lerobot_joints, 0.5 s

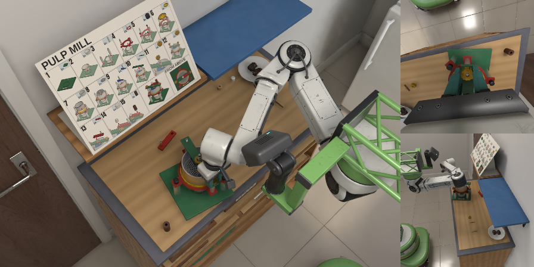R joints 25 104 -88 140 100 -80 116, 634 219 202, 0 0 -100, 4 100 0, 27. Torso joints 403. Base. Camera 259 621 1359, 39 -36 -85, -67 -74 0
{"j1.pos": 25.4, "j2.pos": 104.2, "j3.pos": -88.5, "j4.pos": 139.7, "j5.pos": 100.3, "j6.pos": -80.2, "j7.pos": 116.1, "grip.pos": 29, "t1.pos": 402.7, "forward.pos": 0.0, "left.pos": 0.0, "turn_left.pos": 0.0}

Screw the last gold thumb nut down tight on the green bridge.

{"j1.pos": 25.4, "j2.pos": 104.2, "j3.pos": -88.6, "j4.pos": 139.7, "j5.pos": 100.2, "j6.pos": -80.1, "j7.pos": 117.3, "grip.pos": 43, "t1.pos": 402.6, "forward.pos": 0.1, "left.pos": -0.1, "turn_left.pos": 0.0}
